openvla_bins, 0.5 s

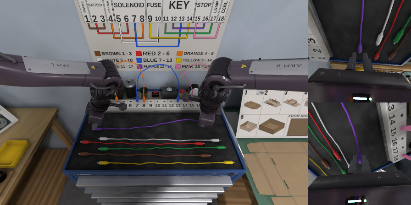R 207 84 640, 10 56 82, 29 -81 52, 11. L -253 92 658, -37 65 67, 0 72 -69, 18. Base. Head 0 46. Camera 584, 0 -70 -72

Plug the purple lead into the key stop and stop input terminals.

128 128 128 128 128 128 0 129 136 136 128 122 122 42 128 128 128 128 128
